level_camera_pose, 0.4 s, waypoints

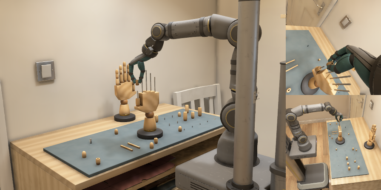R -29 218 1284, -1 100 0, -85 0 52, 7, tips 12 28 104, 20 47 105, 5 48 105. Base. Camera 474, -1 21 98, 100 3 0
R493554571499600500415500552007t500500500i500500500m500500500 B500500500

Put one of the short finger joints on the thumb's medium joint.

R493557571500600500415500553000t502511497i498493497m500496499
